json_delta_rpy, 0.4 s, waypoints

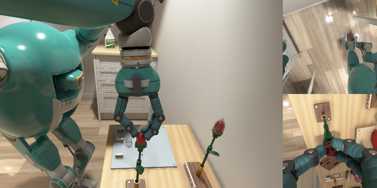R 515 -228 240, 17 -16 -97, 95 28 12, 8, tips 0 -14 145, 12 9 145, -12 15 147. L 363 354 407, 0 0 -100, 0 -100 0, 126, tips 0 75 145, 12 -74 147, -12 -74 147. Base. Camera 570 -473 477, -20 85 -49, 96 27 7

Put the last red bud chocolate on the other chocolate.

{"right": {"position": {"x": 1.1, "y": -1.5, "z": -0.5}, "rotation": {"roll": 2.3, "pitch": 2.5, "yaw": 0.0}, "grip": 0.00, "thumb": {"thumb_x": 0.0, "thumb_y": 3.1, "thumb_z": -1.1}, "index": {"index_x": 0.0, "index_y": -0.2, "index_z": 0.0}, "middle": {"middle_x": 0.0, "middle_y": -5.8, "middle_z": -2.0}}, "left": {"position": {"x": -0.1, "y": 0.0, "z": 0.0}}, "base": {"forward": 0.2, "left": -0.1, "turn_left": 0.0}}
